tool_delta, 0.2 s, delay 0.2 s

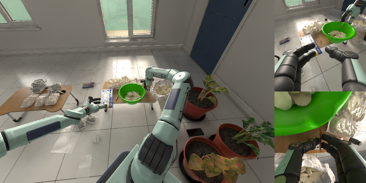R 104 784 887, -6 94 34, -17 -34 93, 0, tips 0 -12 176, 15 11 178, -15 11 177. L -280 648 560, 26 50 83, 95 0 -30, 30, tips 0 27 177, 15 -26 178, -15 -25 178. Camera 1097, 0 69 72, 100 0 0

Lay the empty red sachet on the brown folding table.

R500495512500500500499t500499500i500501500m500501500 L500500500t500500500i500500500m500500500
